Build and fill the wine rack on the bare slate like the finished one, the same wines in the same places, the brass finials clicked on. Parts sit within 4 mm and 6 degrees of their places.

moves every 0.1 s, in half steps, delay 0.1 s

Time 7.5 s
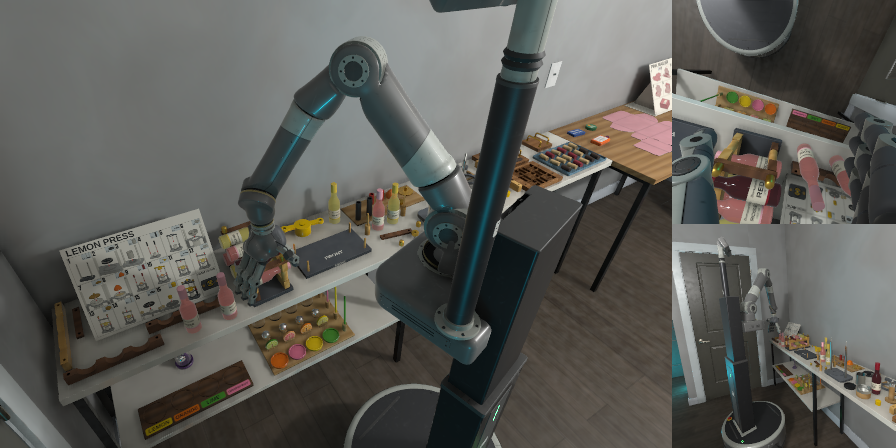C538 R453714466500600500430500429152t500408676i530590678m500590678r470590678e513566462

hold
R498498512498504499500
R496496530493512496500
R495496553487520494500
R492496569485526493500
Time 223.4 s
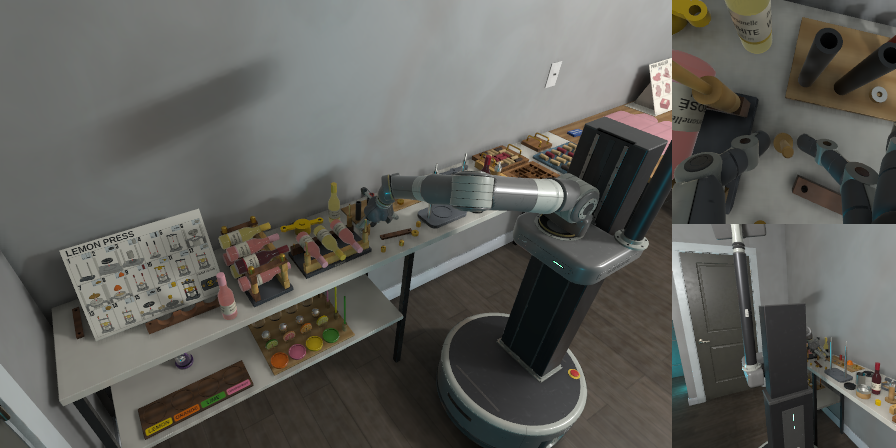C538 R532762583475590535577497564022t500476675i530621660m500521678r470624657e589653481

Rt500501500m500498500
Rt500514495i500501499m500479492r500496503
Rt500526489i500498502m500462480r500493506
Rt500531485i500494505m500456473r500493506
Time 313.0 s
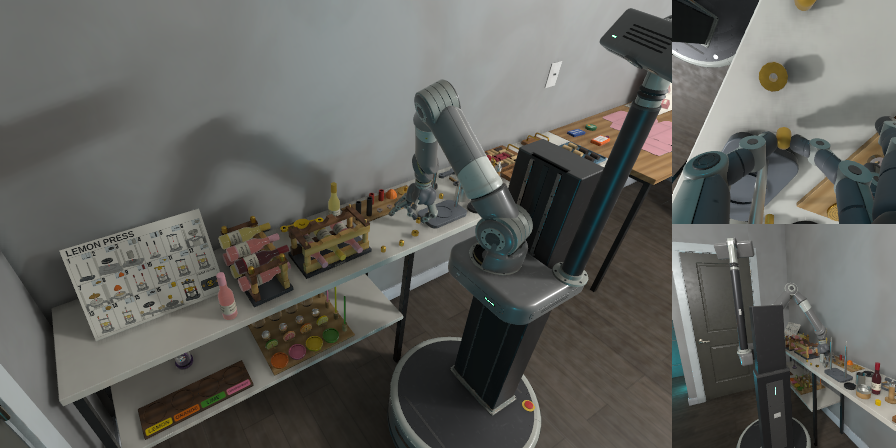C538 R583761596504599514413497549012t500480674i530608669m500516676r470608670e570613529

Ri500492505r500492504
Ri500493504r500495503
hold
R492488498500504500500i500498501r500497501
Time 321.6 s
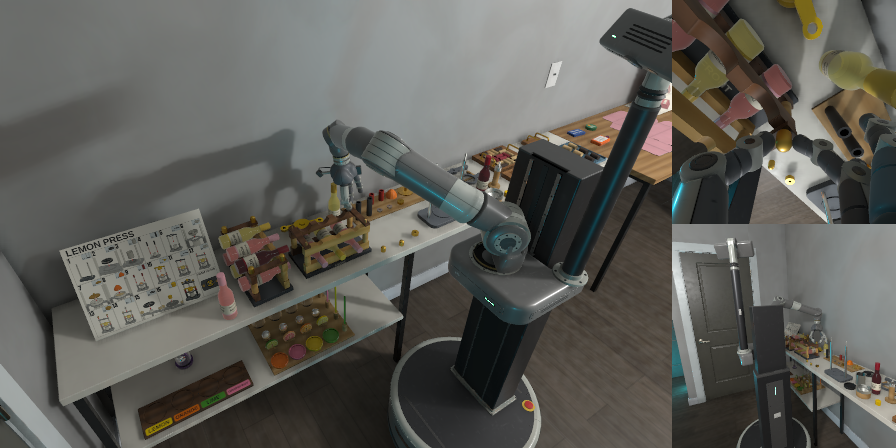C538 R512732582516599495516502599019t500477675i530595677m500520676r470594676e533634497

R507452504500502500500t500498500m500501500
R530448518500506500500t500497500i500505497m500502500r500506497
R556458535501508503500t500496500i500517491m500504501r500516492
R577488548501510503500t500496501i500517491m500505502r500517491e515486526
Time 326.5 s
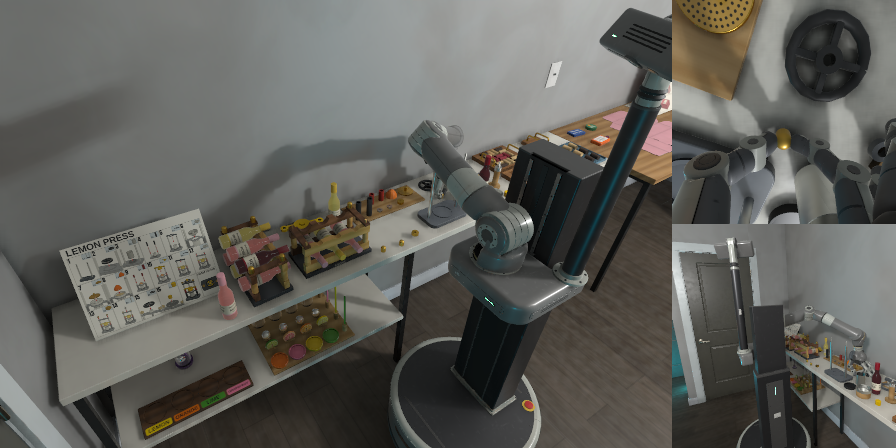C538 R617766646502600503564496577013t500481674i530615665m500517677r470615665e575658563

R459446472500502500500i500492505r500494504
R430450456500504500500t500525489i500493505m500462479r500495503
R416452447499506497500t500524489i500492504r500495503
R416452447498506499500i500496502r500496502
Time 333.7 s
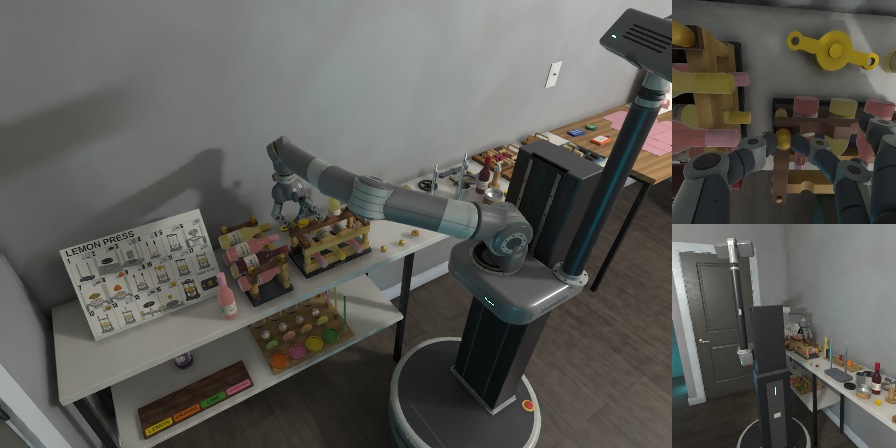C538 R460730551503600502586497551012t500481674i530594676m500517677r470595677e523653475

R500508500
R500508500t500520491m500468484
Rt500507498m500488496
R502502501t500499500m500501500
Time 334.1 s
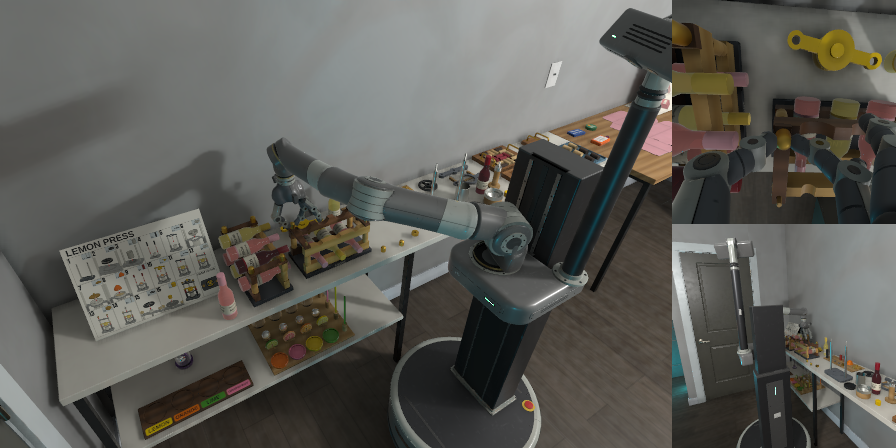C538 R460731551503600502586497551013t500480675i530594676m500517677r470595677e522654475

Rt500498500m500502500
R500502500t500497500m500503500
Rt500497500m500503500
hold
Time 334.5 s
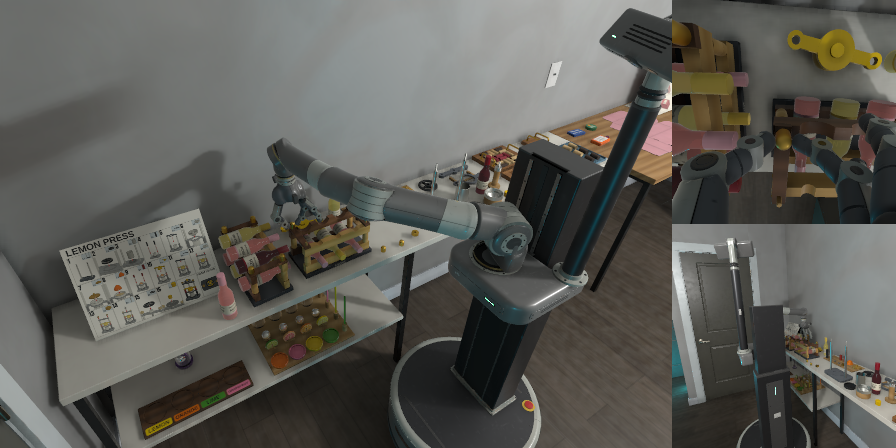C538 R460732551503600502586497551019t500477675i530594676m500520677r470595677e522654475

Ri500506497m500503500r500505497
R502496501i500511494r500511494
R503476499t500498500i500520489m500502500r500517491e501494496
R509456497500498500500t500496501i500519489m500504501r500516490
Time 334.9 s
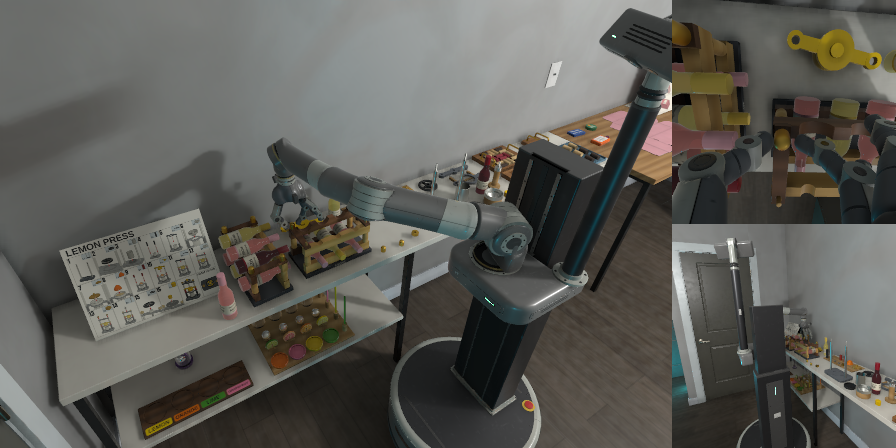C538 R461730551503600502586497551025t500475675i530606670m500523677r470606671e523654475

R544460489500486500500i500516489r500515489
R578474481500474500500t500497501i500510492r500512491
R597486475500466500500t500498500r500509493
R601492474501464498500i500504497m500501500r500505496
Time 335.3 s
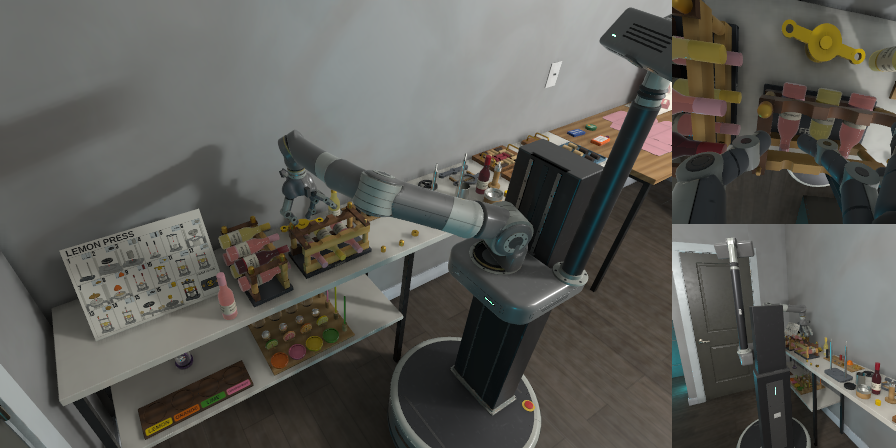C538 R475723548502600502576497565031t500472676i530622659m500526678r470622659e528641465

R603494475499466497500r500502498
R601494474499466497500i500501499e546442456
R600494476501464498500
R600494478501464498500
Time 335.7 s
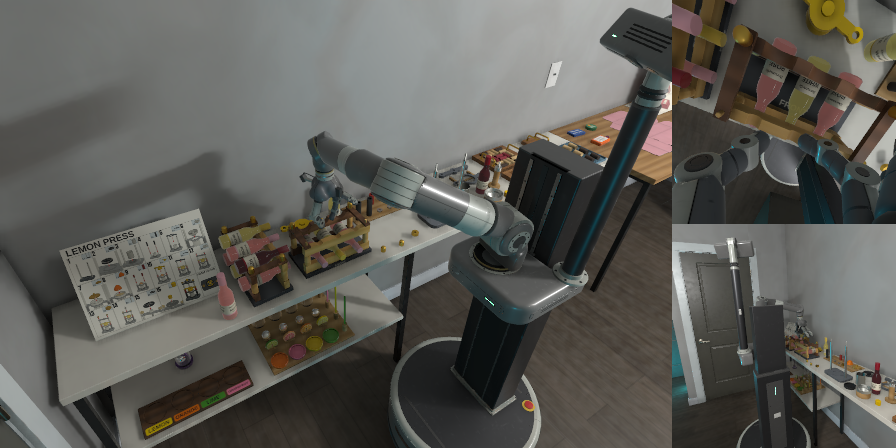C538 R495722543501600502559497581033t500471676i530624658m500527678r470624658e536631457

R598496483501466498500i500501499
R595500491501466498500
R591502498499464496500
R586504507499464496500
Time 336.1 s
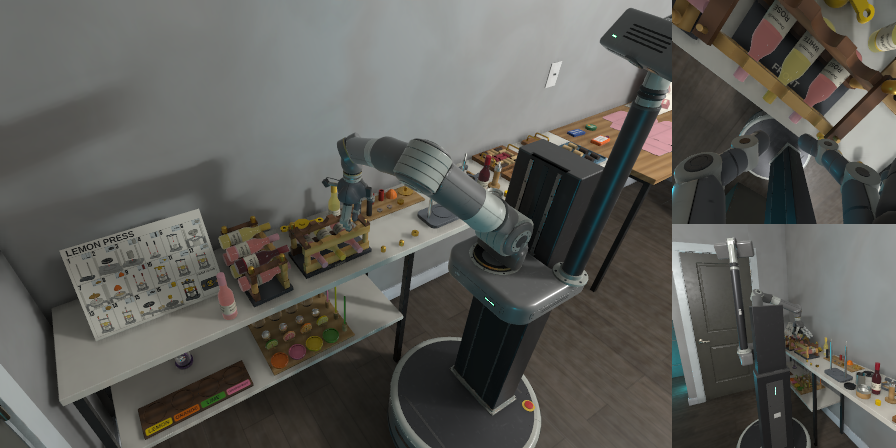C538 R516722540500600503535497594033t500471676i530625657m500527678r470624657e548617452

R579506517501464498500e537460523
R575508522501464498500
R570510529501466498500
R568514537500466500500
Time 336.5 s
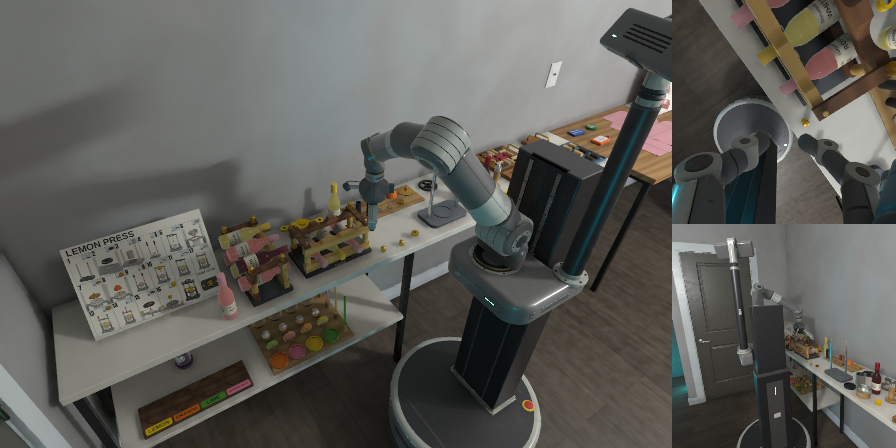C538 R533723543500600503508497600033t500471676i530625657m500527678r470624657e558607457

R564516544500466500500
R560516547501466498500
R558516548501464498500
R558518548500464500500
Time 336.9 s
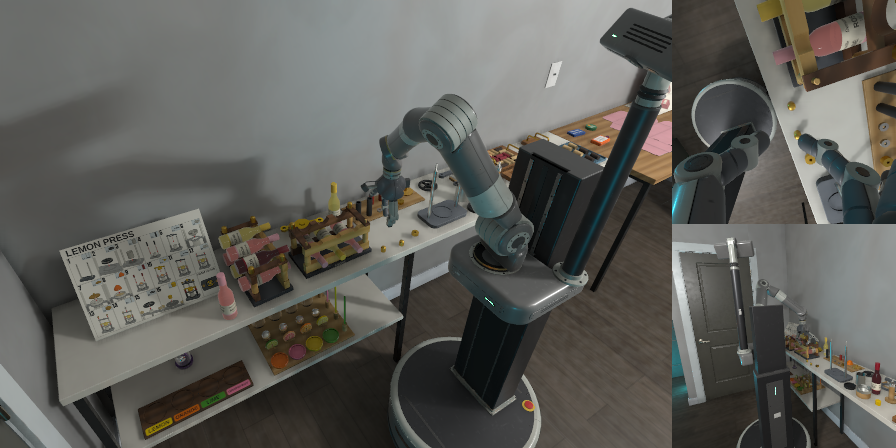C538 R547727553499600503481497598033t500471676i530625657m500527678r470624657e563601471

R559528551500466500500
R558542548502468501500e495506568
R546564540503474499500
R531582527501480498500
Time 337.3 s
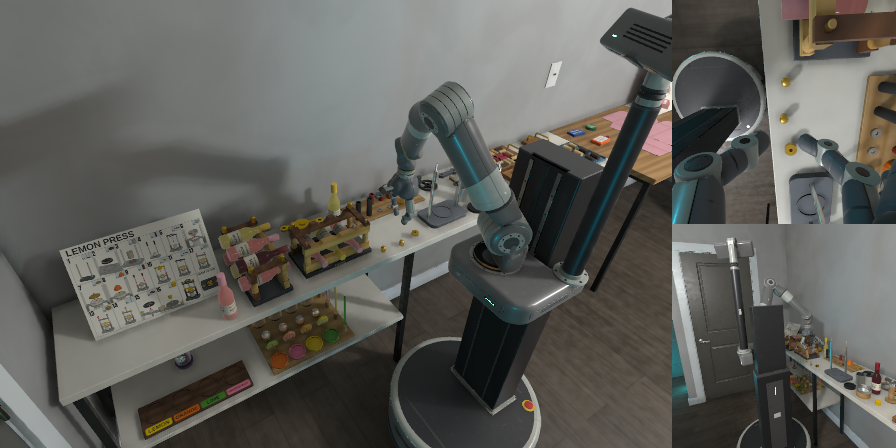C538 R561737565499600503454497589033t500471676i530625657m500527678r470624657e564601490

R518586514500490500500
R507576504502496501500
R503556499
R501536498
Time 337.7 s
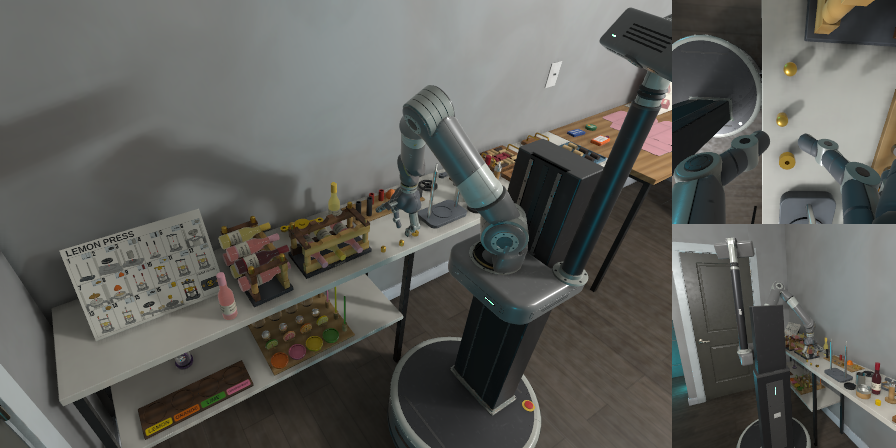C538 R563753567499600502449497586033t500471676i530625657m500527678r470624657e558607501

R500518500
hold
hold
hold
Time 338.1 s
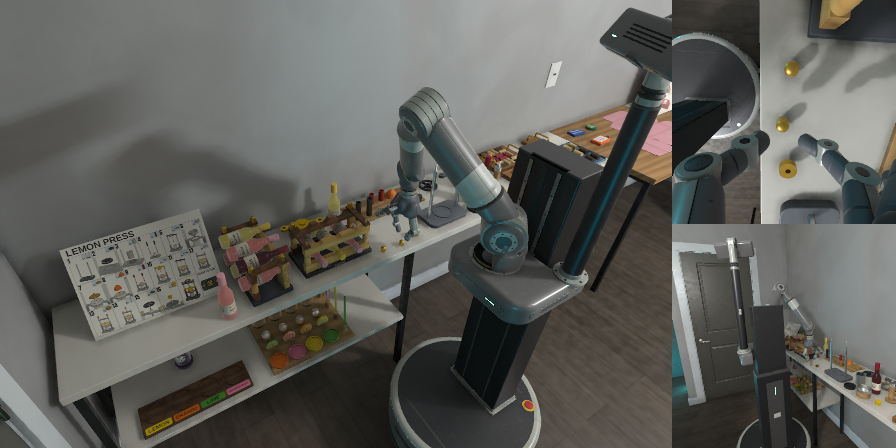C538 R563756566499600503449497586033t500471676i530625657m500527678r470624657e557609504

R498524499
R496546499499502502500
R496546501
R499534502
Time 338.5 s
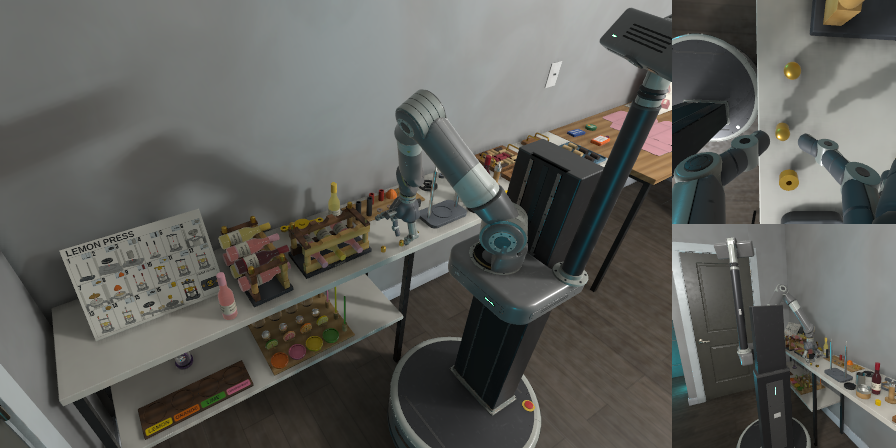C538 R563763566498600503450497587033t500471676i530625657m500527678r470624657e555612507

R501518498
hold
hold
Rt500504500m500495500
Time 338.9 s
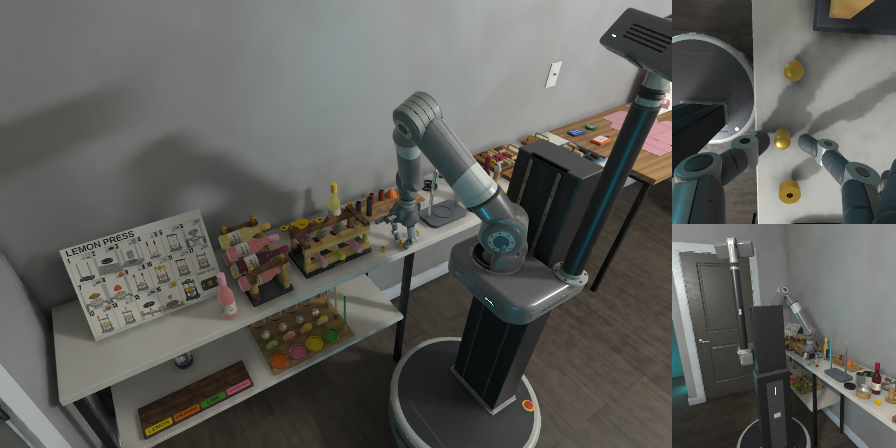C538 R563766566498600503450497587033t500471676i530625657m500527678r470624657e554614511

Rt500511500m500488500
Rt500508498i500497502m500487496r500498502
Rt500502500i500500501m500497500r500501500
Rt500504499m500494498r500500501
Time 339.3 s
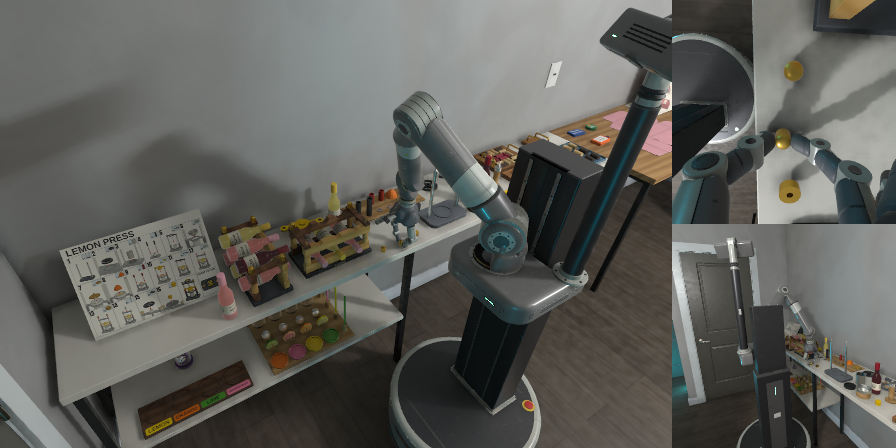C538 R563766566498600503450497587017t500478675i530623658m500518677r470624658e554614511

Rt500516494i500497503m500477490r500497503
Rt500527488i500493506m500460478r500494505
Rt500531484i500492506m500456473r500492506
R500496500t500529485i500492506m500458475r500492506
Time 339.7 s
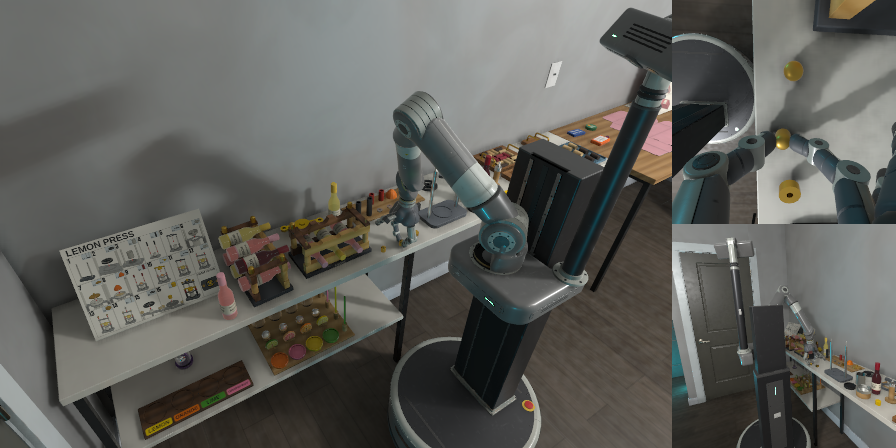C538 R563766566498600503450497587013t500479675i530619662m500515677r470620661e554614511

R496474499500502500500t500528486i500492506m500460477r500492506
R490448497500506500500t500526488i500492505m500461478r500492505
R475430494500518500500i500492505m500462479r500492505
R458422488500530500500i500492505r500492505e492480415
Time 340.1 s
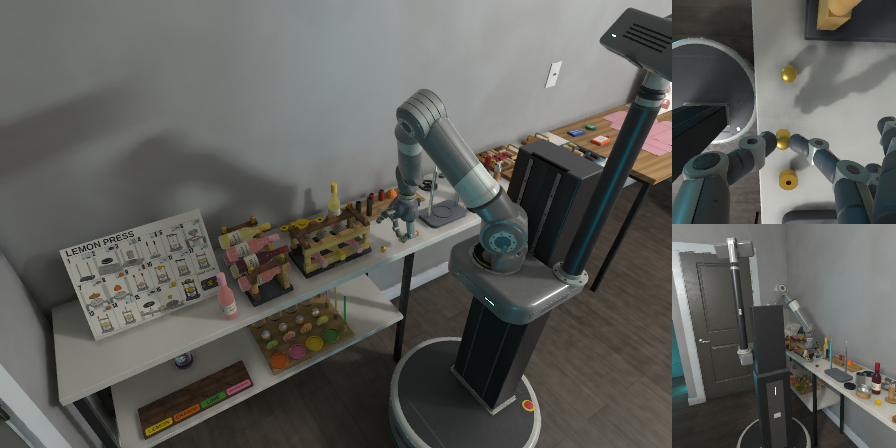C538 R561758566498600503454496589013t500480675i530609669m500516677r470609669e555611506

R449422488501536498500i500492505r500492505e489488412
R447426487499538497500t500525488i500492504m500463479r500492505
R449432488498538499500i500493503m500463480r500494503
R449436488500538500500i500494503
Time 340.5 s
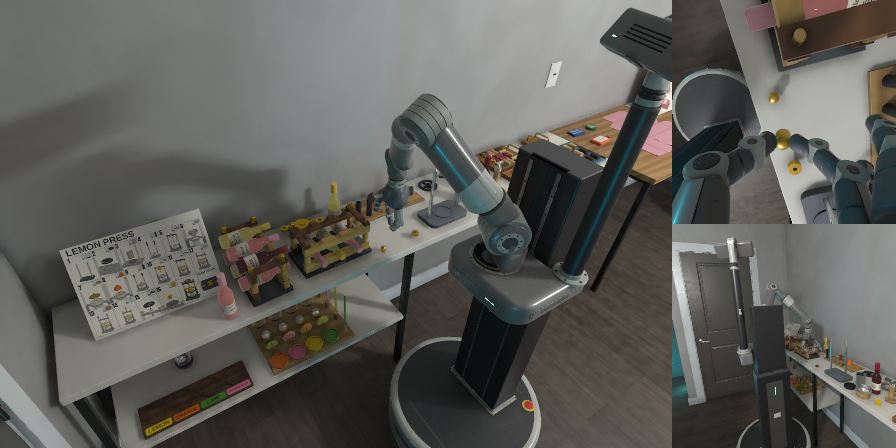C538 R551741563499600503480497598013t500480675i530599674m500516677r470600674e555607488

R447442487500538500500
R446446486498538499500r500497501
R447450487499538497500
R449454488501536498500
